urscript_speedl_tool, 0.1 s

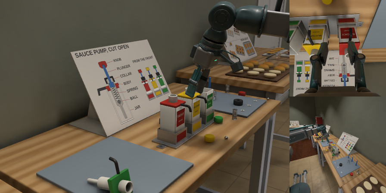R 149 256 898, -25 95 19, -61 -1 -80, 42. Base. Camera 425, 0 29 96, 100 1 0

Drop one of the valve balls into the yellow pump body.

speedl(in_tool([0.181, -0.140, 0.154, 0.02, 0.52, 0.00]), a=5)
rq_move(173)
set_base([0.000, 0.000, 0.00])
